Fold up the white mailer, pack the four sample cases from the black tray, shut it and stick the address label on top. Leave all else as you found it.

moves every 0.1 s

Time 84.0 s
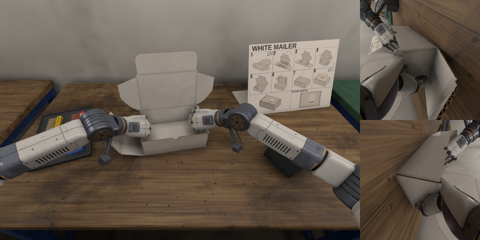C545 R520630376492567574401505485003t513535624i522553624m504553625r488553622l473551608e606597291 L462629364486573567401488493000t516458624i522445625m505447625r487449622l472449609e381586281 E500545

L501504500t504463478m500512494
L501507500500499500500r501507497l500501500
R503509501 L502510500
L503512500
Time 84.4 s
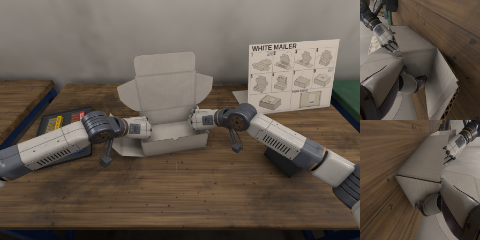C545 R520630376492567574401505485003t513535624i522553624m504553625r488553622l473552608e606597291 L463631363486572567401488493000t515458624i520445626m505447625r487450622l472450609e382587281 E500545

L502513500
L500513500
L499512500
L499512500
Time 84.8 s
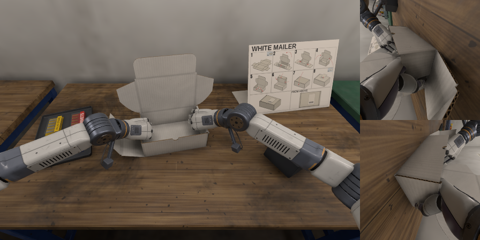C545 R519630376493567574401505485003t513535624i522553624m504553625r488553622l473552608e606597291 L463632364486572568401488492000t515458624i520445626m505448625r487451621l472450609e382588282 E500545

hold
hold
R504515501504497502500t504538481i498485493r500495498l501499500
R503520501504495502500t502531487i498489495m501490495r500496498
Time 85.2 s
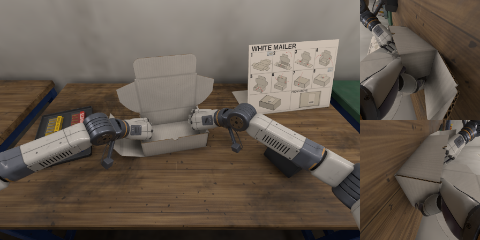C545 R519630377492566574401505485003t513535624i522553624m504553625r488553622l473552609e606597292 L463632364486573567401488492000t515458624i520445626m505448625r487451621l472450609e382588282 E500545

R504524501t505524491i499493497m501494497r500497499l500500501
R504527501t505520493i499496498m501495498
R504528501t504517494i500497499m500496498r500498499
R504529501t504515495i500498499m500497498
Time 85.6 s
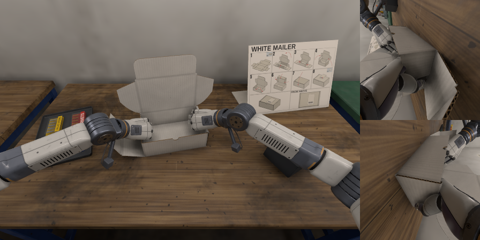C545 R519631377492567574401506484005t512534624i521553624m504553625r488553622l473552610e606597293 L463632364486573567401488492000t515458624i520445626m505448625r487451621l472450609e383589283 E500545

Rt504513497i500499500m500497499r500498499
R501504504499500500500 L501503504499500500500
hold
Rt504512497
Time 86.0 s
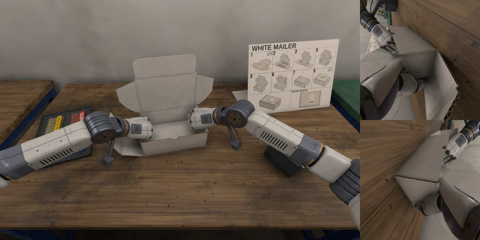C545 R519630376494570571401507485005t512534624i521555625m504555626r487554622l473553610e604596292 L463632364486574566401488492000t516458624i520445626m505448625r487452621l472450609e382588282 E500545

Rm500495498l500499499
hold
hold
Rt503514495i500496498 Lt503476489i500515494m500506497r501502499
